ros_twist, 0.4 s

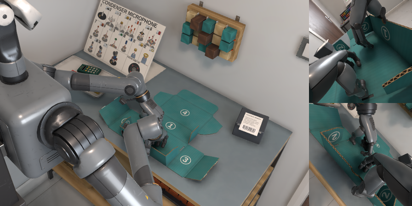R 440 -152 28, -12 -3 -99, 94 31 -13, 58, tips 18 12 123, 27 86 125, 6 86 125, -16 86 121. L 540 -60 3, 0 -1 -100, -20 98 -1, 24, tips 18 -19 108, 27 -75 109, 6 -44 75, -13 -40 67. Camera -245 -700 1059, 58 47 -67, 67 -74 7

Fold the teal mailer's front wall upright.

right_twist: {linear: {x: -0.001, y: 0.002, z: -0.032}, angular: {x: -0.02, y: 0.08, z: 0.00}}
right_gripper: {position: 0.058}
right_thumb: {thumb_x: -0.001, thumb_y: -0.005, thumb_z: 0.001}
right_index: {index_x: 0.000, index_y: 0.000, index_z: 0.000}
right_middle: {middle_x: 0.000, middle_y: 0.000, middle_z: 0.000}
right_ring: {ring_x: 0.000, ring_y: 0.000, ring_z: 0.000}
left_twist: {linear: {x: 0.000, y: -0.001, z: -0.001}, angular: {x: 0.00, y: 0.00, z: 0.00}}
left_gripper: {position: 0.032}
left_thumb: {thumb_x: 0.000, thumb_y: 0.002, thumb_z: 0.000}
left_index: {index_x: 0.000, index_y: -0.001, index_z: -0.003}
left_middle: {middle_x: 0.000, middle_y: 0.000, middle_z: 0.000}
left_ring: {ring_x: 0.000, ring_y: 0.000, ring_z: 0.000}
